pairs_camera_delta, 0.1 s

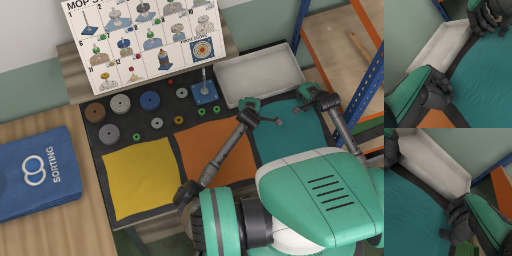R 411 -94 1882, 4 39 92, -32 -87 38, 22, tips 15 21 124, 21 68 126, 4 49 125, -12 48 122, -28 50 109. L 224 -42 1868, 5 40 91, -16 91 -39, 6, tips 15 -39 123, 21 -57 124, 4 -64 124, -12 -60 122, -28 -62 110. Base. Camera 1709, -4 -41 -91

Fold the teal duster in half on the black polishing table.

R: position x=+0 y=+0 z=+1 rotation rx=-0.2 ry=+0.0 rz=+0.0 grip=-9 thumb thumb_x=+1 thumb_y=+6 thumb_z=-1 index index_x=+0 index_y=-4 index_z=-1 middle middle_x=+0 middle_y=+0 middle_z=+0 ring ring_x=+0 ring_y=+4 ring_z=-1 little little_x=+1 little_y=+5 little_z=+1 | L: position x=+1 y=+1 z=+1 rotation rx=-0.1 ry=+0.0 rz=+0.0 grip=-3 thumb thumb_x=+0 thumb_y=-1 thumb_z=+1 index index_x=+0 index_y=+2 index_z=+1 middle middle_x=+0 middle_y=+3 middle_z=+1 ring ring_x=+0 ring_y=+6 ring_z=+0 little little_x=+0 little_y=+6 little_z=+0
